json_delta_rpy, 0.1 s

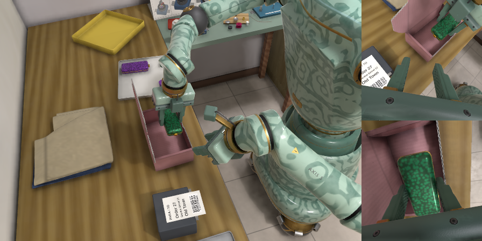R 591 -9 102, 16 -1 -99, -99 -2 -16, 47. L 546 168 193, 39 -55 -74, -82 -57 0, 40. Base. Camera 691 593 824, -14 -63 -77, -96 28 -6

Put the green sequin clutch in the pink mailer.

{"right": {"position": {"x": 5.5, "y": -0.7, "z": -7.2}, "grip": 0.38}}
